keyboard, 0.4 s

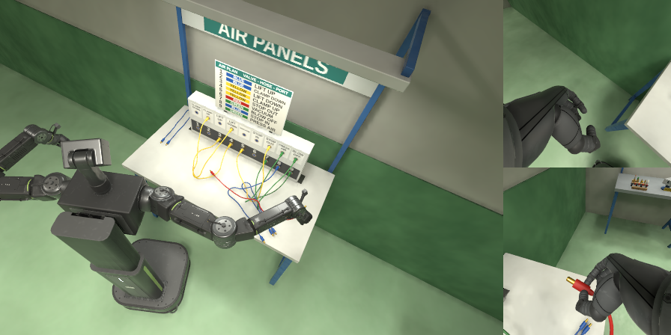R 351 1115 558, 0 80 60, 78 37 -50, 5, tips 15 25 91, 15 46 93, 5 39 52, -8 37 46, -18 35 42. L -814 1166 908, 62 78 4, 57 -42 -71, 14, tips 14 -21 90, 14 -58 91, 5 -37 62, -8 -34 56, -18 -33 50. Base. Camera 2212, 8 81 58, 99 -10 0

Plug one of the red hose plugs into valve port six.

R> a6 r44 w3 i5 e2 l1 x5 middle 0 -1 1
